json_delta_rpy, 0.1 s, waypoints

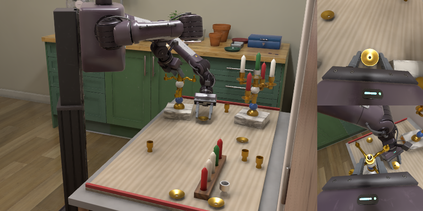R 416 119 239, 55 44 -71, 62 -78 0, 36. L 526 11 45, -25 -66 -71, -93 36 0, 53. Base. Camera 31 -1648 729, 15 93 -34, 99 -16 1

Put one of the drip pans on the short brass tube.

{"right": {"position": {"x": -14.1, "y": -23.9, "z": 7.4}, "rotation": {"roll": 0.6, "pitch": -0.2, "yaw": 0.4}, "grip": 0.45}, "left": {"position": {"x": 8.5, "y": -13.1, "z": 38.4}, "rotation": {"roll": -0.1, "pitch": 0.0, "yaw": 0.5}, "grip": 0.39}, "base": {"forward": -0.2, "left": 0.5, "turn_left": 0.0}}
